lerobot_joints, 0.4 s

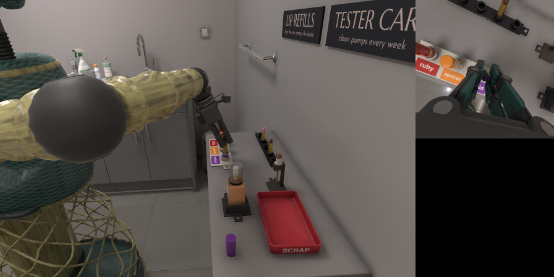R joints 106 27 80 114 -100 -75 -105, 701 65 90, 38 9 -92, 24 -97 0, 14. Torso joints 550. Camera 734 -711 473, -11 89 -44, 99 9 -5
{"j1.pos": 106.1, "j2.pos": 27.0, "j3.pos": 79.8, "j4.pos": 113.7, "j5.pos": -100.1, "j6.pos": -75.3, "j7.pos": -104.9, "grip.pos": 12, "t1.pos": 549.6}

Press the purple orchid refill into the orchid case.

{"j1.pos": 104.8, "j2.pos": 26.9, "j3.pos": 79.0, "j4.pos": 114.0, "j5.pos": -101.9, "j6.pos": -74.7, "j7.pos": -104.1, "grip.pos": 0, "t1.pos": 549.2}
